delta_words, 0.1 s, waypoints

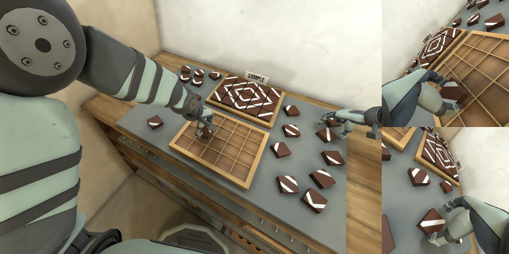R 523 470 356, 0 100 -1, -36 1 93, 64, tips 13 1 105, 20 78 106, 5 78 105, -8 34 56. L 47 446 340, 4 99 -15, -53 -11 -84, 45, tips 13 -8 104, 19 -65 105, 5 -65 105, -9 -36 47. Base. Camera 521, 0 79 62, 100 0 0

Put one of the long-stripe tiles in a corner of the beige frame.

R down 20 near 2 tipaway 0 close 9t500504500i500496500m500493500r500500500 L right 2 down 16 near 2 tipaway 0 close 14t501483498i499509499m501509498r500500500 B500500500
